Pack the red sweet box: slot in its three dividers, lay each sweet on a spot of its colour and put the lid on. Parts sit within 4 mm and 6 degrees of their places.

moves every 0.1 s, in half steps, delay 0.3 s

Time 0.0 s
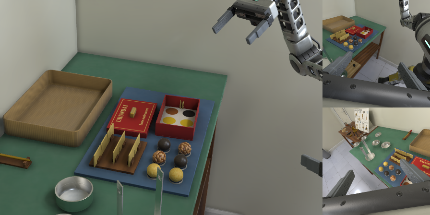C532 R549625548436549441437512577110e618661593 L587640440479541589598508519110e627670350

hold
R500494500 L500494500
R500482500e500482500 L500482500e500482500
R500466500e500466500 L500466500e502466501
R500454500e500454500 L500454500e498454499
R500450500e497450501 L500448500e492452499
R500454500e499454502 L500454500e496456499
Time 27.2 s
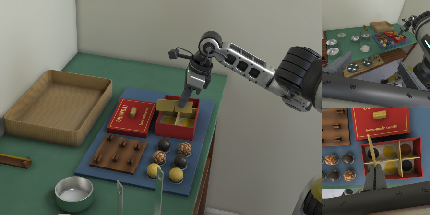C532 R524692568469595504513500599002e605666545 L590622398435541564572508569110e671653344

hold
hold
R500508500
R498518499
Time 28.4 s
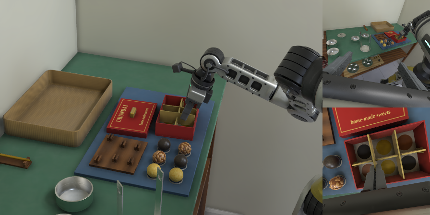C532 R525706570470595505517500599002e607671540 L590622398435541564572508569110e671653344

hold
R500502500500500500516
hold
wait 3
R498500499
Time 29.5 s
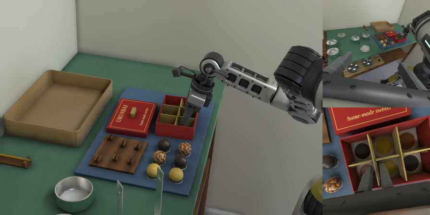C532 R525708570470595505517500599018e607671539 L590622398435541564572508569110e671653344

R523472525501500504540
R528484529501500504540
R525494526501500503540
R516498516499500502540
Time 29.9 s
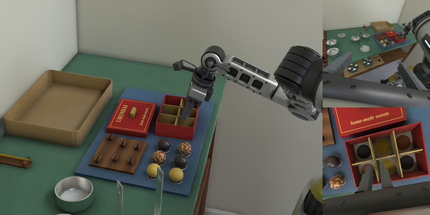C532 R527702571468595506517500599018e609668541 L590622398435541564572508569110e671653344

R505500504500500500540
R500502500500500500540
R500502500500500500512
R500500500
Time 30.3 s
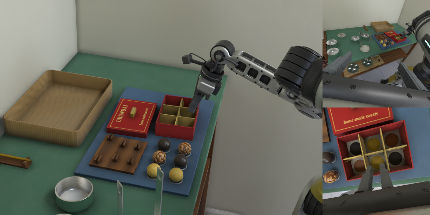C532 R531700576466594506517500599038e612667540 L590622398435541564572508569110e671653344

hold
hold
hold
R500510500
R500518500e497512490
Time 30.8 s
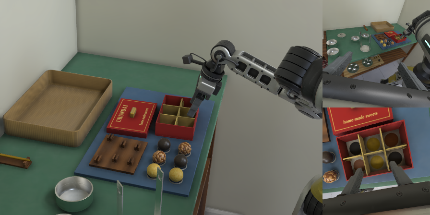C532 R531700576467594506517500599066e612667540 L590622398435541564572508569110e671653344

R500522500
R500520500
hold
hold
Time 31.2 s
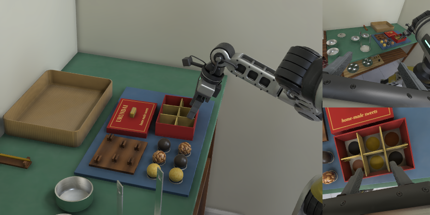C532 R531704576467594506517500599066e611669539 L590622398435541564572508569110e671653344

R500500500500500500493
hold
hold
hold
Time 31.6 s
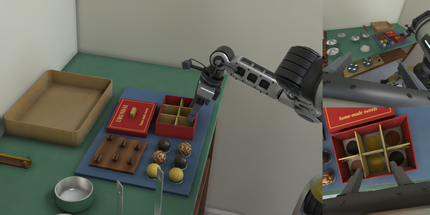C532 R531705576467594506517500599059e611669538 L590622398435541564572508569110e671653344

R500500500500500500496
hold
R500500500500500500497
hold
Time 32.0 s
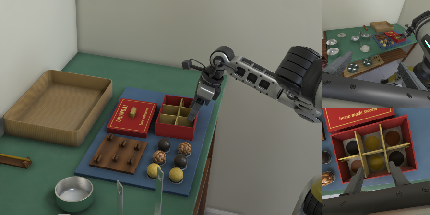C532 R531705576467594506517500599055e611669538 L590622398435541564572508569110e671653344

hold
hold
R500486500
R499472496501502498500
R497468478498510493500
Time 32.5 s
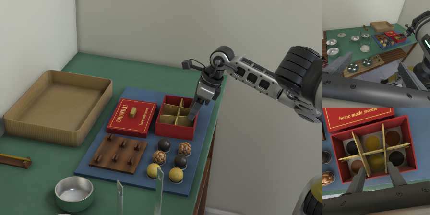C532 R531705576467594506517500599052e611669538 L590622398435541564572508569110e671653344

R494472456495516485500
R490484433492518480500
R486496419493520478500
R484500414493522478500
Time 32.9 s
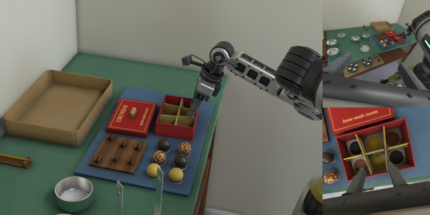C532 R531699572470595506522500598052e609668541 L590622398435541564572508569110e671653344

R482500411492522480500e457498521
R484500412492520480500e458478534
R489502418492520480500e454474535
R490512437495516485500e464480525
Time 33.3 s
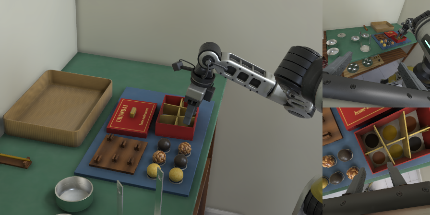C532 R527698554487599504537501593052e601669545 L590622398435541564572508569110e671653344

R494520462496510492500e480494510
R497514484497504497500
hold
hold
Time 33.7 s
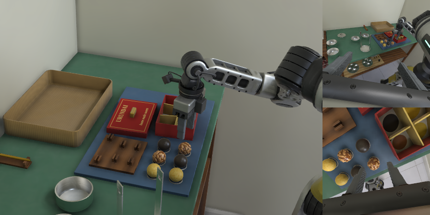C532 R525700539499600501549499587052e593665550 L590622398435541564572508569110e671653344

R500500500
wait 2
R502518501
R506536502
R503542503
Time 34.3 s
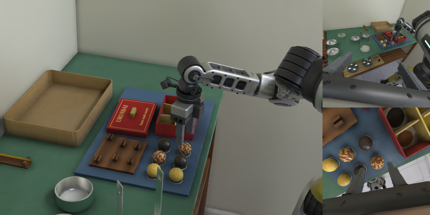C532 R524701538500600500550500587052e593665550 L590622398435541564572508569110e671653344

R501538503
R500524500
R500512500
hold
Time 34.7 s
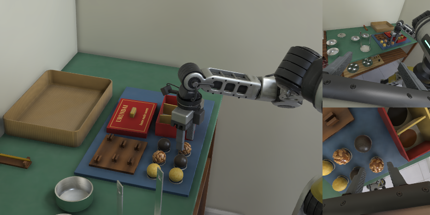C532 R525709538500600500550500587052e595666548 L590622398435541564572508569110e671653344

R500502500
R500500500500500500484
hold
hold
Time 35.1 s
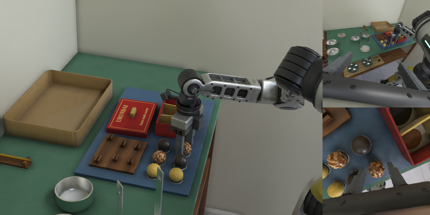C532 R525711538500600500550500587052e596667548 L590622398435541564572508569110e671653344

hold
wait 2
R500486500
R500470500
R500456500
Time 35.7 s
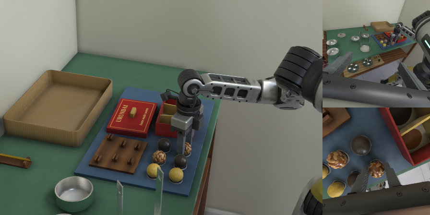C532 R525711538500600500550500587038e596667548 L590622398435541564572508569110e671653344

R501448503500502500500
R500446513500512500500
R501454528500522500500e495470521
R501474551500526500500e506470519
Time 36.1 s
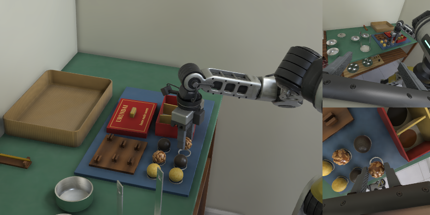C532 R525705538500600500550500587038e595665549 L590622398435541564572508569110e671653344

R502494573500526500500
R504504580500526500500
R505506578501526498500
R502508560500520500500
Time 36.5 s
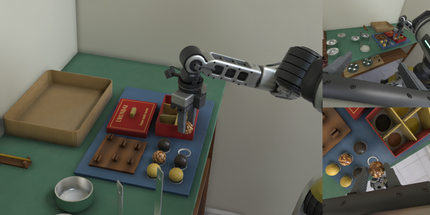C532 R525696547500600500563500577038e595660553 L590622398435541564572508569110e671653344

R501512539500512500500
R502510520
hold
R500500500502500501500
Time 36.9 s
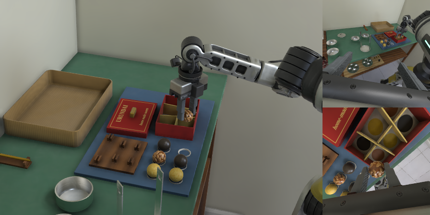C532 R526697561500600499575500566038e596659553 L590622398435541564572508569110e671653344

hold
hold
hold
R498508499500498500500
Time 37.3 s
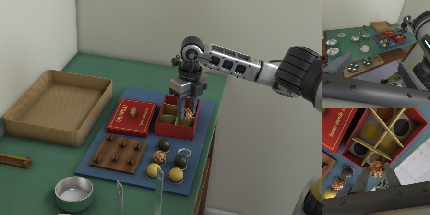C532 R526698563500600500576500565038e596659553 L590622398435541564572508569110e671653344

R499520497
R500528500
R500534500
R500538500
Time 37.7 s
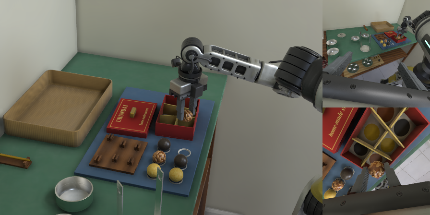C532 R526700563500600500576500565038e596660553 L590622398435541564572508569110e671653344

R500538500
R500526500
R500514500500498500503
hold
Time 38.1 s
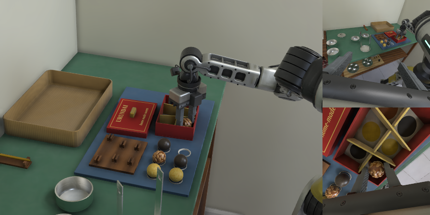C532 R526708563500600500576500565038e597662551 L590622398435541564572508569110e671653344

hold
hold
R500486500
R500472500
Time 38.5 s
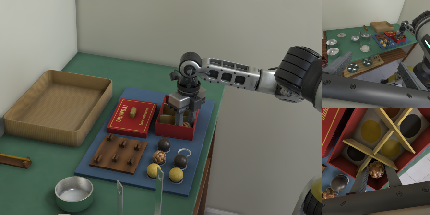C532 R526710563500600500575500566041e597662551 L590622398435541564572508569110e671653344

R500460500
R499456497500498500500
R494460492500486500500
R489468483500474500507
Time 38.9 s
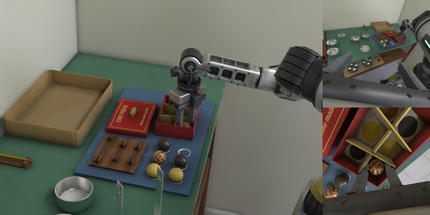C532 R526705563500600500575500566041e597660552 L590622398435541564572508569110e671653344

R479482474500468500500
R472496465500466500500
R470502460500468500500
R468502457500468500500e467502503
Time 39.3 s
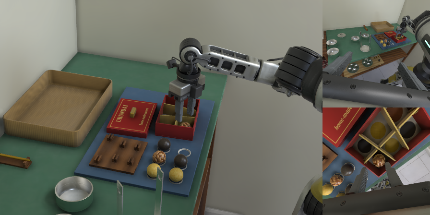C532 R524698559500600500563500577048e594657555 L590622398435541564572508569110e671653344

R468500459500468500500
R470500460500468500500
R470500460498466499500
R471502460498468499500
